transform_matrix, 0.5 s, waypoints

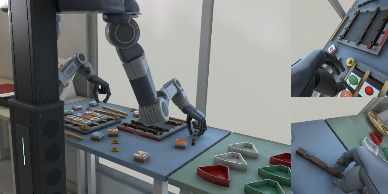R 503 -295 21, 0 0 -100, 38 -92 0, 19, tips 15 30 125, 24 64 125, 6 64 125, -10 41 66, -22 39 60. L 364 170 122, 0 0 -100, -87 50 0, 19, tips 14 -29 125, 24 -64 126, 7 -64 126, -10 -41 66, -21 -39 59. Base. Camera -691 -883 491, 78 58 -23, 60 -80 2
right matrix: 0.924 0.383 0.002 0.503 0.383 -0.924 0.001 -0.295 0.002 0.000 -1.000 0.021; gripper: 0.019; thumb: 0.015 0.030 0.125; index: 0.024 0.064 0.125; middle: 0.006 0.064 0.125; ring: -0.010 0.041 0.066; little: -0.022 0.039 0.060
left matrix: -0.500 -0.866 0.001 0.364 -0.866 0.500 0.000 0.170 0.000 -0.001 -1.000 0.122; gripper: 0.019; thumb: 0.014 -0.029 0.125; index: 0.024 -0.064 0.126; middle: 0.007 -0.064 0.126; ring: -0.010 -0.041 0.066; little: -0.021 -0.039 0.059
base: 0.000 0.000 0.000

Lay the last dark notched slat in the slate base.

right matrix: 0.922 0.387 -0.007 0.503 0.387 -0.922 0.000 -0.295 -0.006 -0.003 -1.000 0.020; gripper: 0.007; thumb: 0.015 0.037 0.124; index: 0.024 0.059 0.125; middle: 0.006 0.059 0.125; little: -0.021 0.039 0.060
left matrix: -0.500 -0.866 -0.001 0.364 -0.866 0.500 0.001 0.170 -0.001 0.002 -1.000 0.122; thumb: 0.014 -0.030 0.125; index: 0.024 -0.064 0.125; middle: 0.007 -0.063 0.126
